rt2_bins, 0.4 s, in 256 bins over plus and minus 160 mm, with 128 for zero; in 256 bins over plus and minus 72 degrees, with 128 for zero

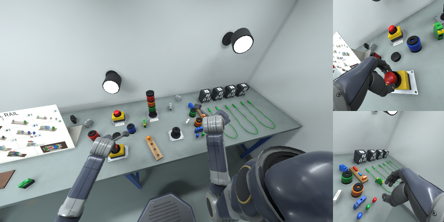R 424 -380 1012, 31 -15 -94, 36 -90 26, 28, tips 15 26 124, 24 68 125, 7 69 125, -10 40 66, -21 39 59. L 467 208 893, -1 0 -100, -91 -40 1, 33, tips 15 -23 124, 24 -70 125, 6 -71 125, -10 -40 63, -21 -39 57. Base. Camera 110 -20 1517, 66 -17 -73, -25 -97 0

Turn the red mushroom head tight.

0 128 128 128 128 128 128 182 128 128 128 128 128 128 128 128 128 128 128 128 128 128 128 128 128 127 127 128 49 207 128 128 128 128 128 128 128 128 128 128 128 126 128 128 126 128 128 128
